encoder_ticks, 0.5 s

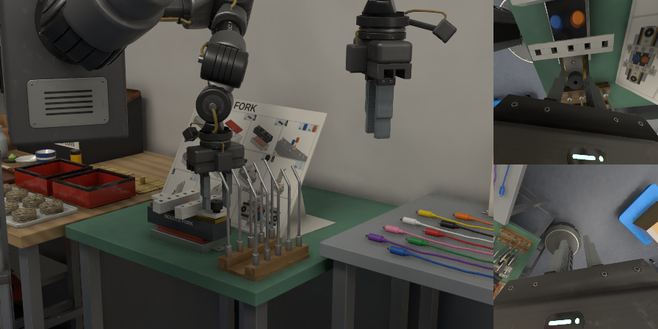R joints 138 53 -131 117 -78 24 -23, 440 -401 351, -1 0 -100, -17 -99 0, 28. L joints 92 10 -119 125 -65 -15 121, 357 112 103, 0 0 -100, 99 16 0, 34. Torso joints 828. Base. Camera -57 -1295 549, 31 92 -24, 95 -32 0
3619,2649,557,3381,1165,2323,1783,28,3092,2164,690,3476,1310,1877,3422,34,828,0,0,2048

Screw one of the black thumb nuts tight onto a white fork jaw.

3621,2648,557,3380,1164,2325,1782,28,3082,2172,708,3475,1290,1880,3932,14,826,0,0,2048
